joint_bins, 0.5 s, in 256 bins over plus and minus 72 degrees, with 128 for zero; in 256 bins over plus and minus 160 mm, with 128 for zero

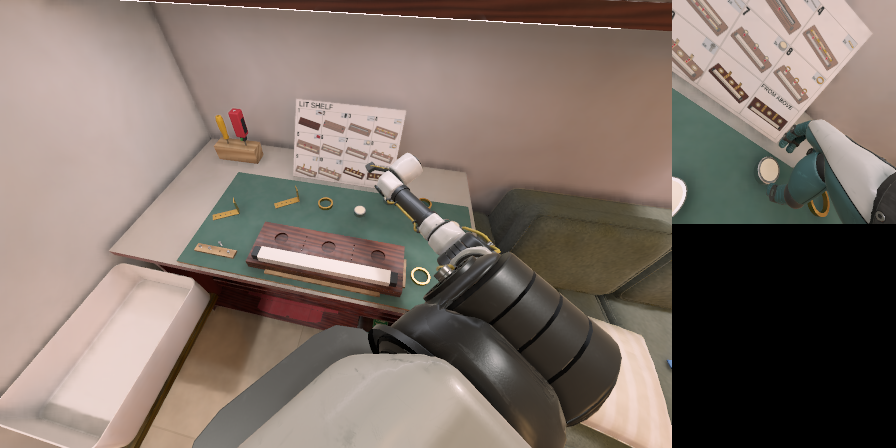R joints 8 44 75 15 -59 49, 439 -617 71, 1 -2 -100, 64 -77 3, 54, tips 15 12 124, 24 82 125, 6 82 125, -10 40 66, -21 39 59. Torso joints 416. Base. Head -38 52. Camera 53 -52 711, 48 -38 -79, -61 -79 0

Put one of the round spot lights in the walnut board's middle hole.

132 122 117 123 136 125 115 128 133 128 128 123 128 128 124 128 128 128 128 128 128 128 128 128 128 128 128 128
